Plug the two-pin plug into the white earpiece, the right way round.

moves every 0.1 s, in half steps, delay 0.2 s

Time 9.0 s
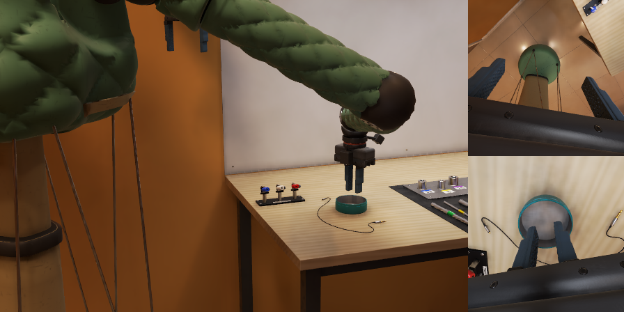C514 R582635677500600500563500422022e571548555 L466534694500600500581500442110e387383718

hold
R492496509
R482498519
R469500539500498500500
R460502553500496500500e488518562
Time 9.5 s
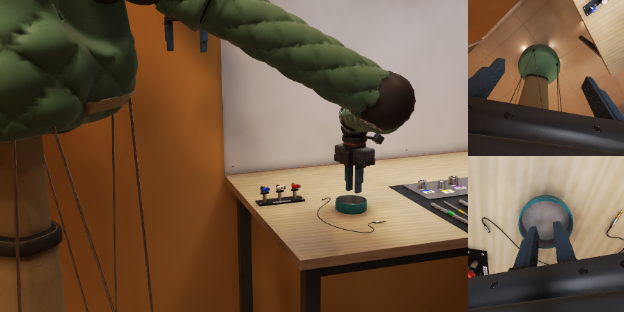C514 R582635678500600500563500422022e570549557 L466534694500600500581500442110e387383718

R453502563e484518571
R453504563501498498500
R454510558501496498500
R464516543
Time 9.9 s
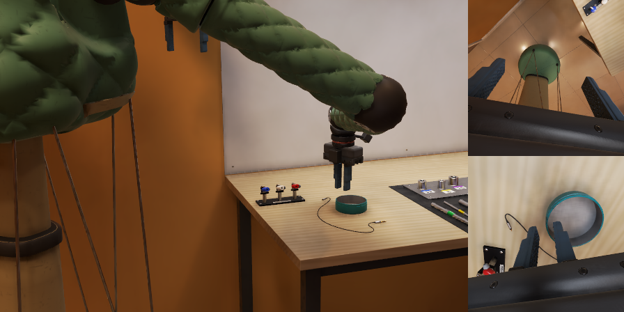C514 R574636690500600500564500424022e568552568 L466534694500600500581500442110e387382718

R474518531500498500500
R483522522
R489518512
R491510506
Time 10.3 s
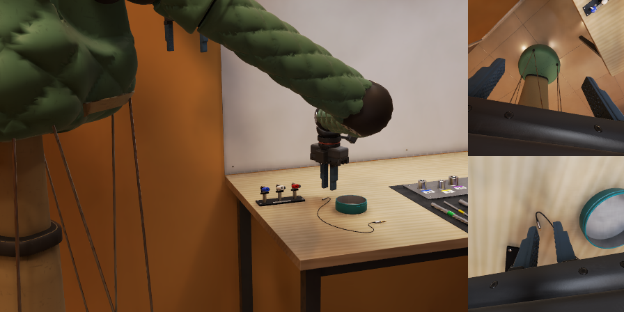C514 R567641699500600500566500425022e564556576 L466534694500600500581500442110e387382718

R496504502
hold
hold
R496496499
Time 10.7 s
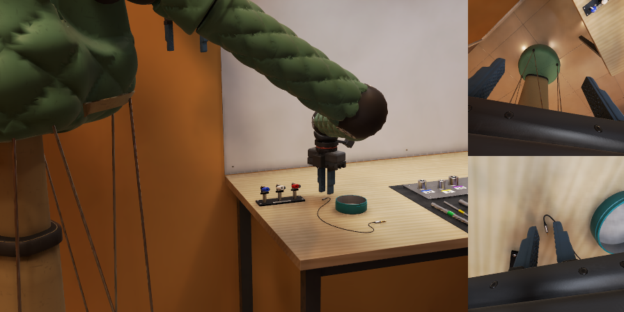C514 R566644701500600500566500425022e563557577 L466534694500600500581500442110e387382718

hold
hold
hold
R500500493
R503504488
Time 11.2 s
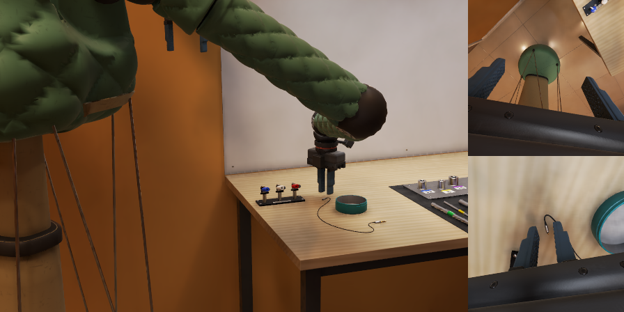C514 R566643701500600500566500425022e563557577 L466534694500600500581500442110e387382718

R504508483
R503510481500502500500
R503510485
R501506491
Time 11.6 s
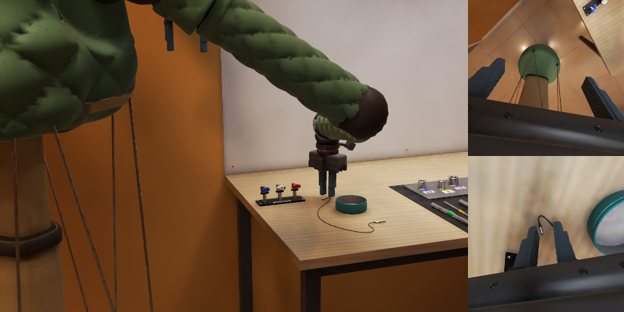C514 R567646697500600500566500425022e563557575 L466534694500600500581500442110e387382718

R499504497
R498504499
R494502501
R494500501
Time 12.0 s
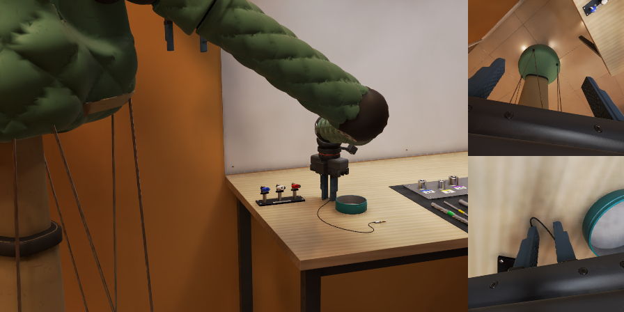C514 R568647696500600500565500424022e563558574 L466534694500600500581500442110e387382718

R493500503
R492500504500500500500
R492500504
R493500503
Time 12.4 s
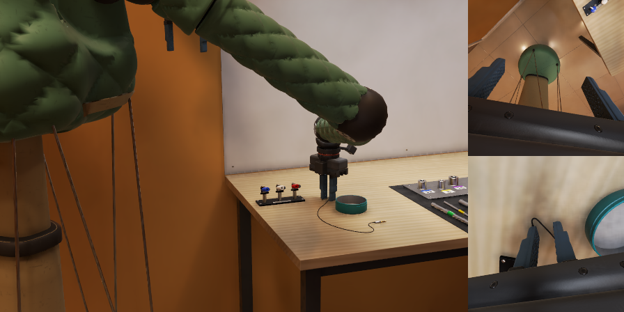C514 R567647697500600500565500424021e563558575 L466534694500600500581500442110e387383718

hold
R496496499
R496492499
R496490502
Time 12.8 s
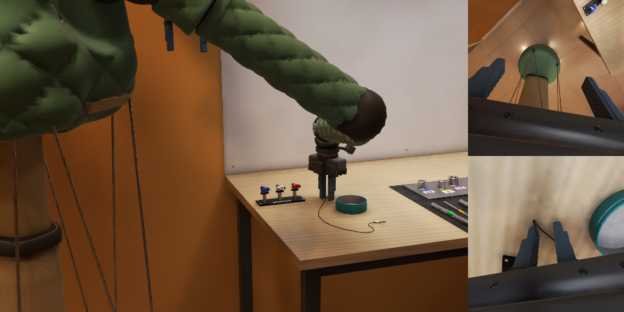C514 R566647698500600500565500424022e562558575 L466534694500600500581500442110e387383718

R493488507
R491490513
R494492516e496498531
R500494514
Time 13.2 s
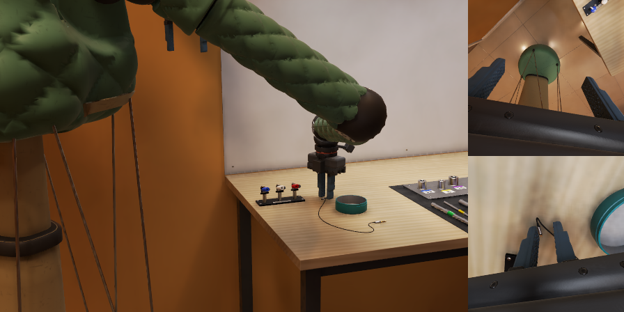C514 R565646699500600500565500424022e562558576 L466534694500600500581500442110e387382718

hold
hold
R498498499
hold
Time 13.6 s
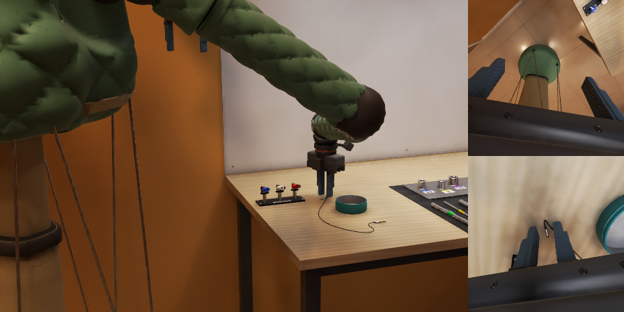C514 R566646701500600500565500424022e563558578 L466534694500600500581500442110e387383718

hold
hold
hold
R497496501
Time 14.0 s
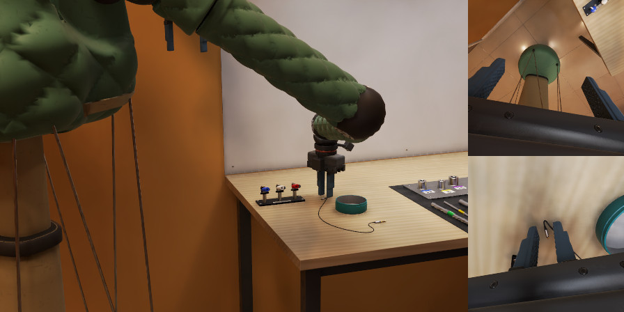C514 R566646701500600500565500424022e563558578 L466534694500600500581500442110e387383718

hold
hold
R497498498500500500493
R498500499
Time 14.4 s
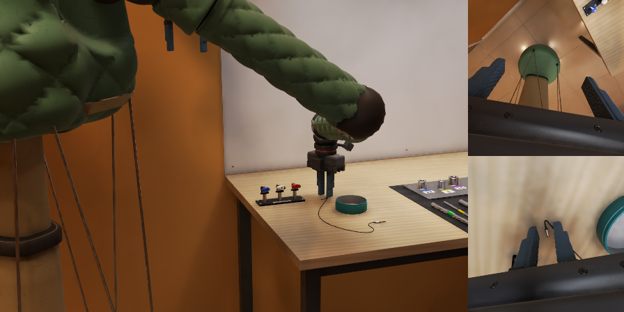C514 R566646702500600500565500424022e563558579 L466534694500600500581500442110e387383718

R497502501500502500492
R497504501
R496506499
R498506499
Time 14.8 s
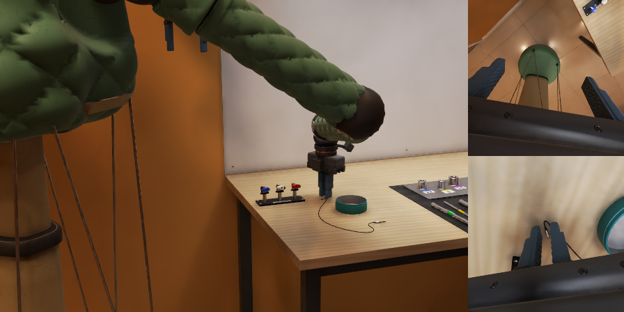C514 R566647702500600500565500424014e562558579 L466534694500600500581500442110e387383718

R498502499
hold
hold
R498498499500500500486
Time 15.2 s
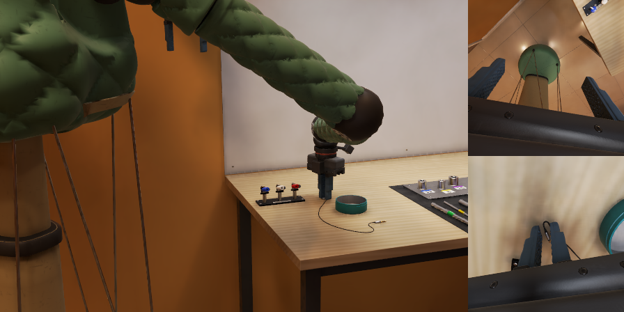C514 R566648702500600500565500424013e562559579 L466534694500600500581500442110e387383718

hold
hold
hold
hold
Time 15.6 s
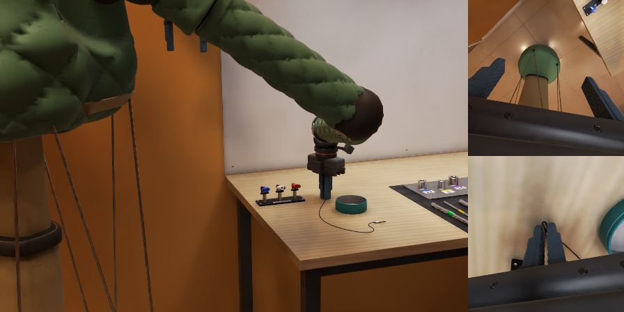C514 R566648702499600500565500424004e562559579 L466534694500600500581500442110e387383718

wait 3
R497492498
R499482494
R502466489501502498500
R502456487501504498500
R496456485500514500500
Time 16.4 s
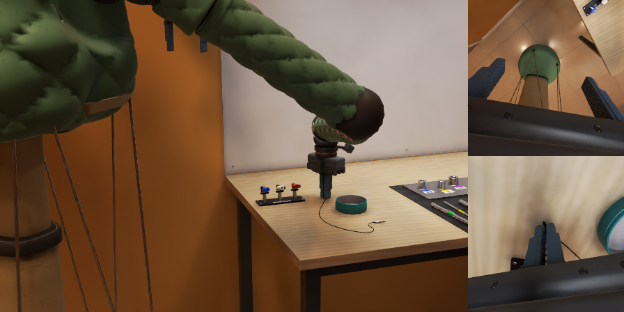C514 R566646701500600500565500424004e563558577 L466534694500600500581500442110e387383718

R488460482498530499500
R479472481500546500500
R472482484500558500500e490516493
R470490484500564500500e486520496
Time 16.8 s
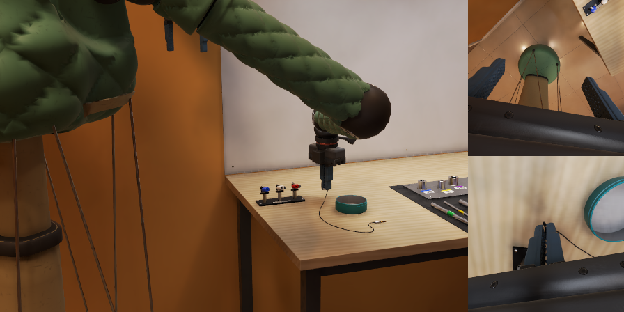C514 R565638697501600500552500414004e564557572 L466534694500600500581500442110e387383718

R466492482500566500500e482524495
R466496482500568500500e478530493
R466498482500568500500e476532493
R466496482500568500500e476532493
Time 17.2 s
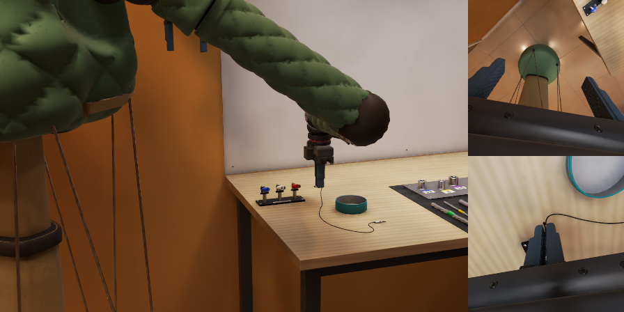C514 R559636694500600500507500400004e561561568 L466534694500600500581500442110e387383718

R466496482500568500500e474532492
R465498484500566500500e473534494
R465498484502566501500e472534491
R467498485506556506500e474530485
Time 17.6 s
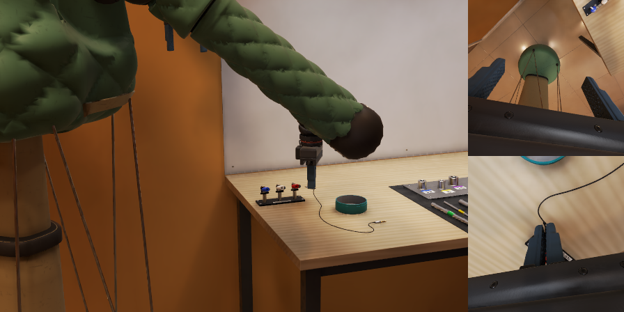C514 R552636690500600500457500410004e556568564 L466534694500600500581500442110e387383718

R470498484509548511500
R470496487516536516500
R472496488523524520500
R472496491527516521500
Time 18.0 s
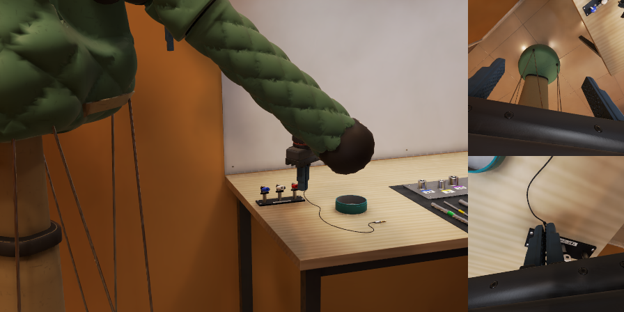C514 R546636687495600506425500433004e551574556 L466534694500600500581500442110e387383718

R472494491530514520500
R471494493530516520500
R474492492530516520500
R476494493529514517500e476512450
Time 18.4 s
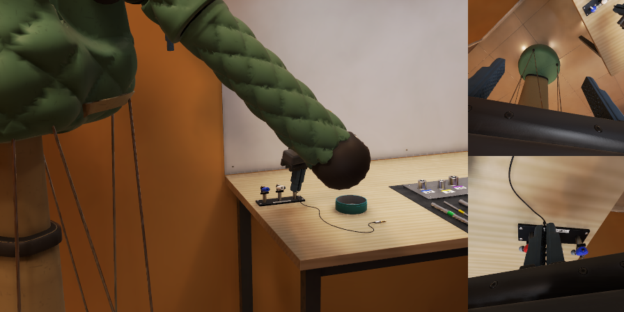C514 R540636685483595527417501444004e546577542 L466534694500600500581500442110e387383718

R478494493528512516500
R483494496521508512500
R489496498513506506500
R494496498
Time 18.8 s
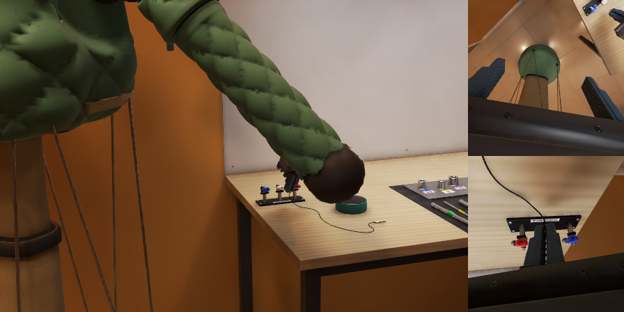C514 R535635684475584547412500452004e541579531 L466534694500600500581500442110e387383718

hold
R497496501500500500500
hold
hold
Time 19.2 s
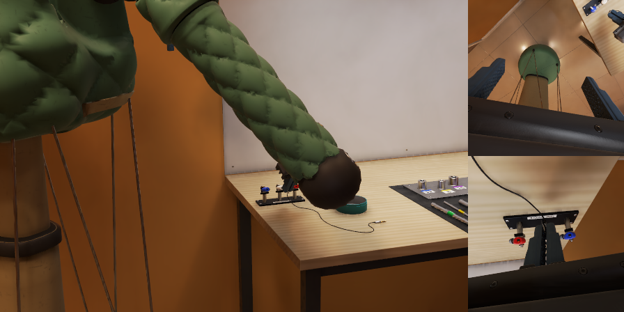C514 R535635684474582551411501454004e540580530 L466534694500600500581500442110e387383719

R497498498
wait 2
R498496499494498498500
R498496499487496498500
R499496502477496499500
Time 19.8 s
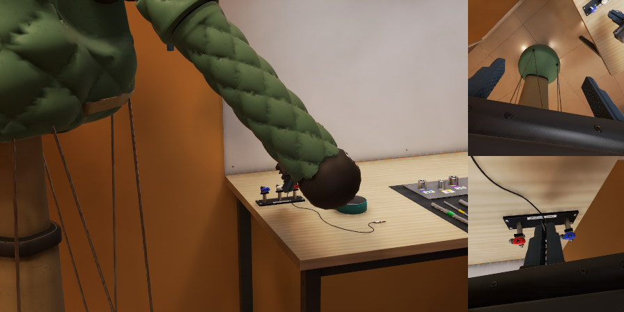C514 R535635684474582551411500454004e541580531 L466534694500600500581500442110e387383718

R499498504469494499500
R499496504463494497500
R499496502463494497500
R500494500463494497500
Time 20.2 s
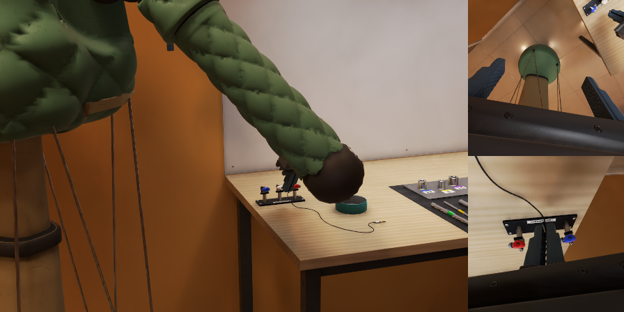C514 R535635684473590534413492451004e545578541 L466534694500600500581500442110e387383719

R500496500462496499500
R498494503462498499500
R498494503462498499500
R499494504462498499500
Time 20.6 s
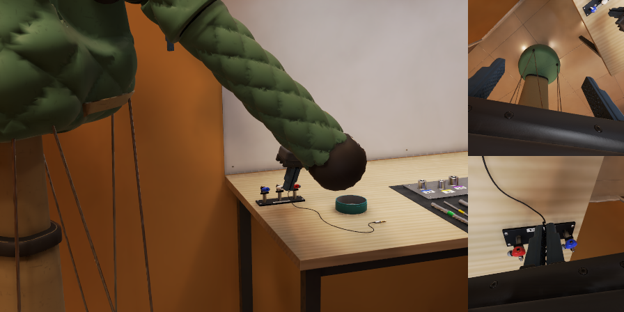C514 R535635685473596507414480452004e548577556 L466534694500600500581500442110e387383718

R501496503461500498500
R498496503462502499500
R497496505465502498500
R497496505468502498500
